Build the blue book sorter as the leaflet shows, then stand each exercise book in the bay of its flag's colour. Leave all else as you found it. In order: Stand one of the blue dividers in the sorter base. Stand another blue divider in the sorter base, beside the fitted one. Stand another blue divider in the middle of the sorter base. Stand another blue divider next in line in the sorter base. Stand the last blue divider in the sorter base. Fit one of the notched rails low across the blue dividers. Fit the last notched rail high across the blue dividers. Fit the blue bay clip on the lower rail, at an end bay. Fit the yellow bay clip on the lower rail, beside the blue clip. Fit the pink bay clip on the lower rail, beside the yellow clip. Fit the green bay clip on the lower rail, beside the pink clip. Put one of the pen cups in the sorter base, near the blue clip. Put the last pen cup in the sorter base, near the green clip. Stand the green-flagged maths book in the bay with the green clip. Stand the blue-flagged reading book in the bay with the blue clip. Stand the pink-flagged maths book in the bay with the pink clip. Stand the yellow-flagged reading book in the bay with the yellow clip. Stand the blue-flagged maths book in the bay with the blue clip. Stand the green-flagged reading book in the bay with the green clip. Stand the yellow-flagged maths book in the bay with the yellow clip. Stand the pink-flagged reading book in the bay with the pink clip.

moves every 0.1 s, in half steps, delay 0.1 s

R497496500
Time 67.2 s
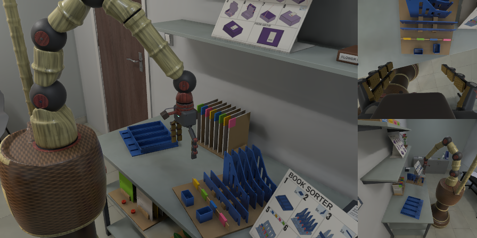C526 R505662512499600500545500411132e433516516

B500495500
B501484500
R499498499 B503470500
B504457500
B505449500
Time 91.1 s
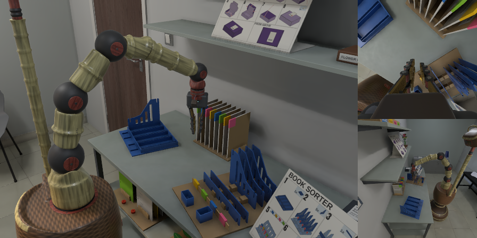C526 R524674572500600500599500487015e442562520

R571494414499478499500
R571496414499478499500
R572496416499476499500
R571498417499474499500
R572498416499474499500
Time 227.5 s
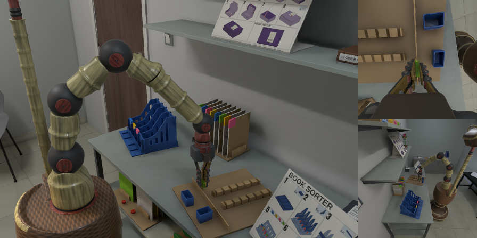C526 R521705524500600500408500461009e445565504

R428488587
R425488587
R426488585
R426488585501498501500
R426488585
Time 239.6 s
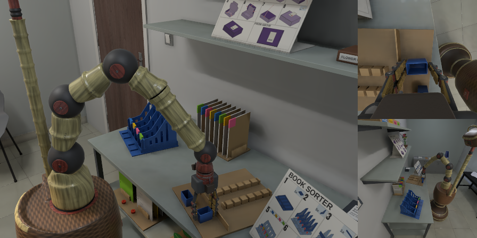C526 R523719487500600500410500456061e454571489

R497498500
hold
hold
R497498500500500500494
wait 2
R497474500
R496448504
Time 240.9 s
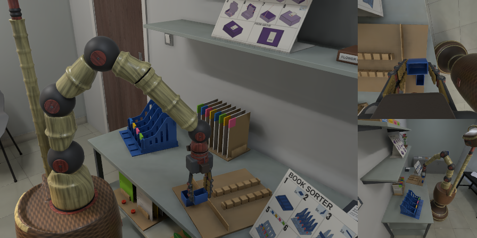C526 R516698497500600501411501455057e436560493

R435480586506498500500
R432492589506494500500
R433494590506492500500
R432496589507488502500
R430496587507484502500
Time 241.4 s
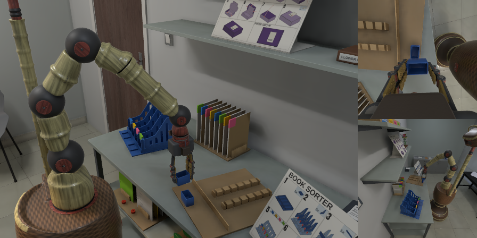C526 R500696517501600504413503451057e424556497

R430498587506480503500
R430498587504478502500
R430500587504474502500
R430500587506472503500
R432500586506470503500
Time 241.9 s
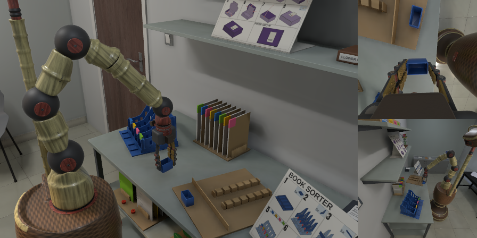C526 R480696543499600507427504432057e414554501

R431500584506470503500
R429500586504470502500
R430500587504470502500
R430500587506468503500
R432500586506468503500
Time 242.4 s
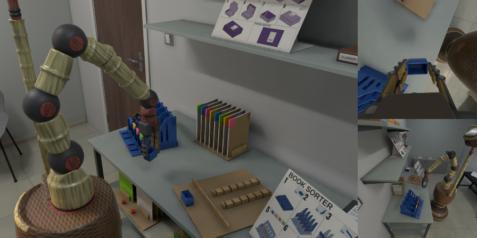C526 R464696564497600507446504416057e412554505

R432500586506470503500
R433500587506470503500
R436500590503470503500
R440502592503470503500
R443504595506470503500
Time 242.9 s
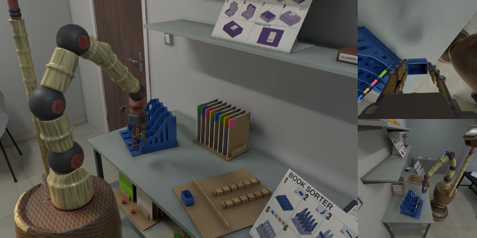C526 R447697588493599507471505404057e411556515

R446504595506470503500
R450504597504470504500
R454506598504470504500
R459508601504470504500
R461508603506470503500
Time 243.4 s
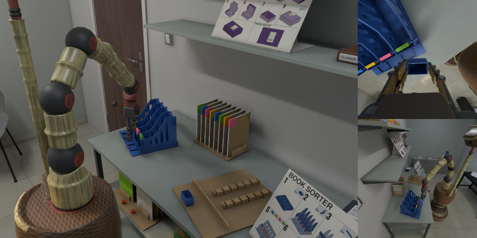C526 R433699614488599507499506400057e412561532

R464508603506472503500
R466508603504472504500
R468508605503472503500
R469512603503472503500
R469518598506474503500
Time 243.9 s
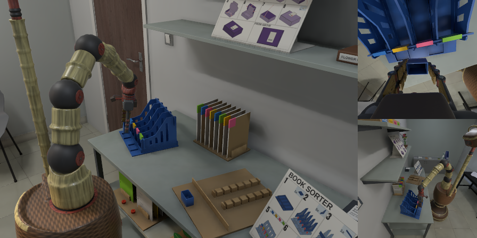C526 R424703644484599504527508404057e413574557

R472524585506476503500
R483530556504484502500
R492536526503492500500
R497528508
R499514501
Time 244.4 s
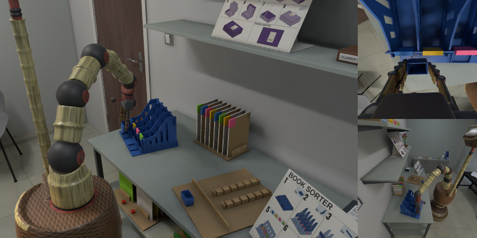C526 R420711658482598503539510408057e413584568

R500504497
hold
hold
R499496499
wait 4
R502496496
R502494493
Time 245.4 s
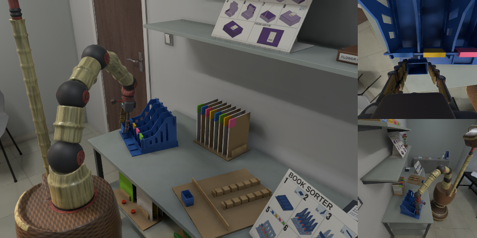C526 R420713658482598504539511408057e413585569

hold
hold
hold
hold
hold
hold
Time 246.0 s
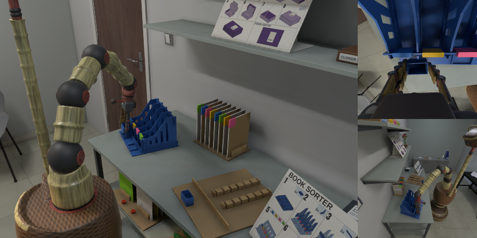C526 R420712657482598504539510408057e413585569

R499504499
R500512500499500501500
R500516500
R500514497
R499512496
R502508496
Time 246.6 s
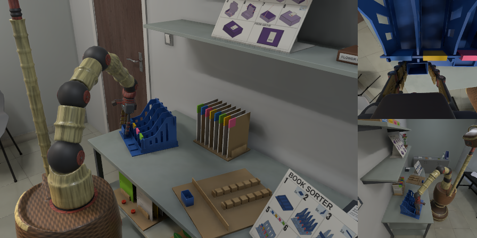C526 R420716658481598503539510408057e414587571

R504504496
R506500495
R506498495500500497500
R502498496499500493500
R496498498498500486500
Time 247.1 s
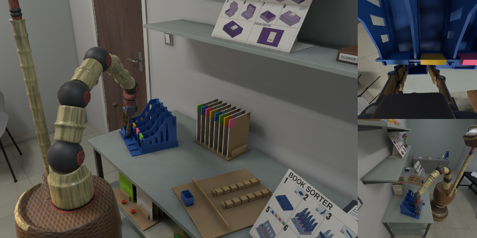C526 R421718657482598503539509408057e414588571

R494500500495500480500
R493502498495500480500
R493504498497500481500
R494506497499500487500
R496508498
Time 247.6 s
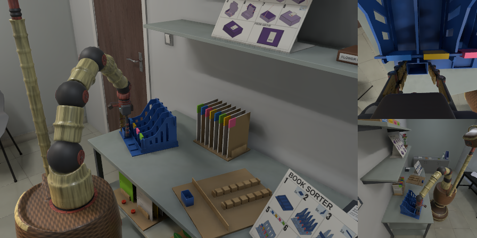C526 R420719657497600499539501408057e409588572

R497504497
hold
hold
R497502497500500500510
R497502497500500500508
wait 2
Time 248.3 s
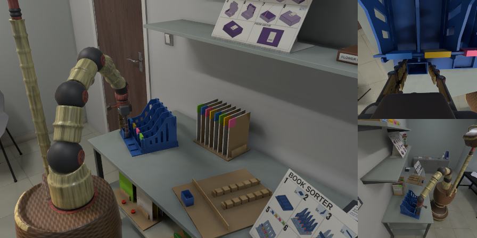C526 R420720657500600500540500408057e408588573

hold
hold
hold
hold
hold
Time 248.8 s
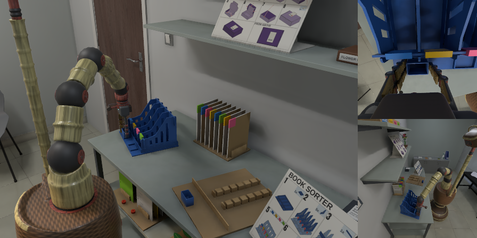C526 R419721657500600499540500408065e408589573

R500472497
R500444497
R503412492
R507402481500500500511
R520404460
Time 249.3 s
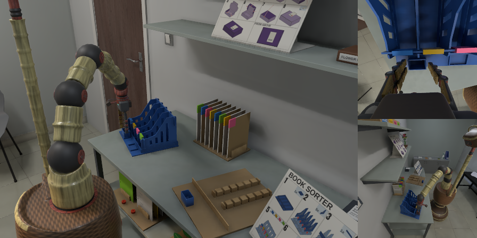C526 R420711657500600500540500408065e407583569

R534420437
R547448417
R550472406
R553490401
R556496401
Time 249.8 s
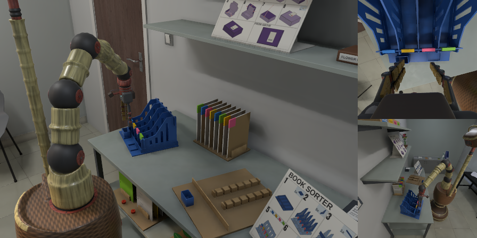C526 R431694637499600501540501408076e411567548

R556498401
R555498399
R556500401
R556502401
R557502402
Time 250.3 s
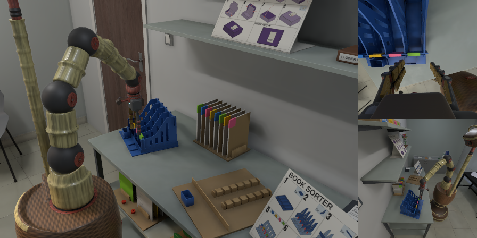C526 R444694614499600501540501408076e413562534

R559502401
R559502401
R556504401
R556502401497500497500
R559502401
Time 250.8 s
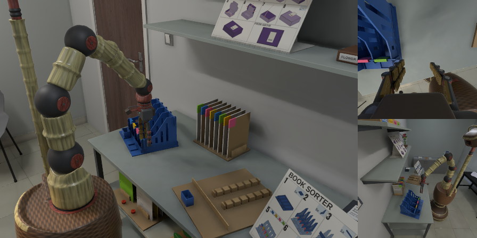C526 R460695588499600501540501408076e416558520

R559502401
R559504401
R559504401
R559506401
R557508402
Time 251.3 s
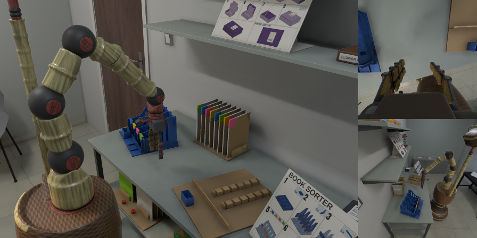C526 R475697562499600501540501408076e418556510

R559508401
R560510403
R560512403
R560512403
R560512403
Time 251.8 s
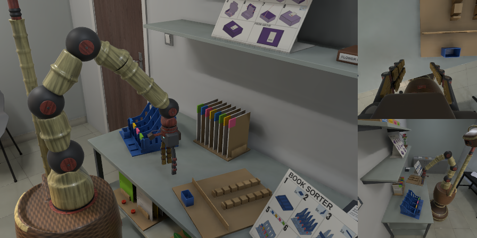C526 R491700536499600501540501408076e423557504

R557514405
R554514411
R543516431
R528520453
R514518477
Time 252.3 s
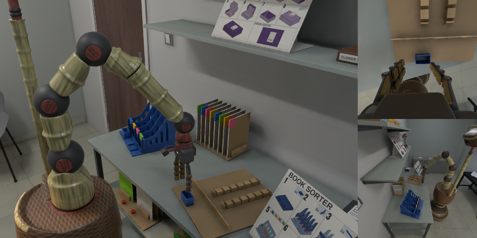C526 R506705512499600501540501408076e435560498

R505512493
R500504500
hold
R499498499499500499500
hold
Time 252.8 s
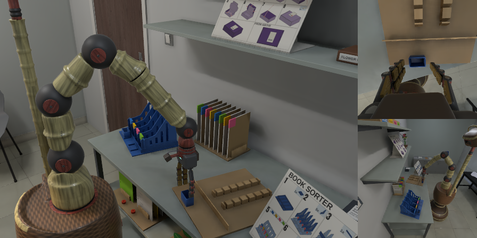C526 R507707511500600500540500408076e436561498

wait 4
R497498500
hold
hold
R499496501
hold
hold
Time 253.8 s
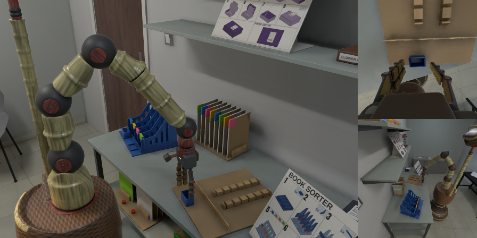C526 R507708511500600499540500408076e436561498

hold
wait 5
R500514497
R500530497
R500540497
R501538499
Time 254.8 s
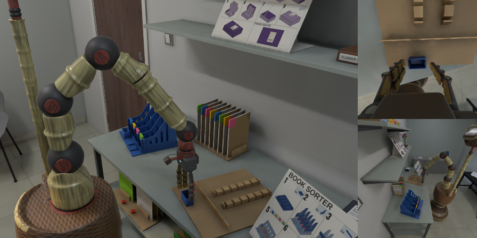C526 R507713511500600499540500408076e440564499

R499532499
R497522500501498499476
R497512500
R499504499500500500500
R499500499
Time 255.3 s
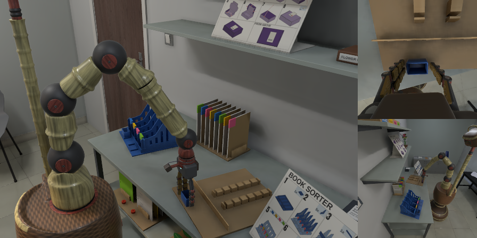C526 R507719511500600500540500408073e444567500

hold
hold
hold
hold
hold
R497474503500500500494
